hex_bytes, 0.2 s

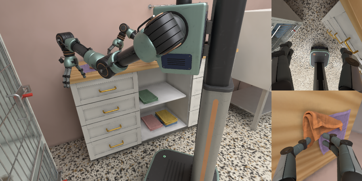R -206 299 1248, -49 86 -15, -79 -51 -36, 30, tips 0 -24 146, 12 23 147, -12 23 147. L -379 331 863, 0 100 0, 40 0 92, 126, tips 0 75 145, 12 -74 147, -12 -74 147. Camera 1249, -3 44 90, 100 7 0

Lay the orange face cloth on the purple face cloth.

80C7AE8C480089481EC30800800800800800800800800800800800800800800800000800800800800800800800800800
